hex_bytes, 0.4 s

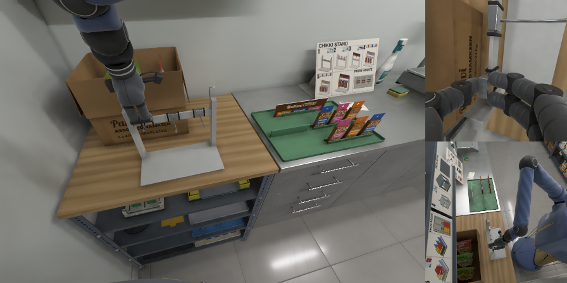R -220 335 460, -8 95 31, 24 32 -92, 9, tips 0 -33 177, 15 -1 170, -15 -2 170. Base. Camera 553, 0 70 72, 100 0 0

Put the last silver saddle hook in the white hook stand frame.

8028498BD7E280081EFFF800800800800800800800800800800800800
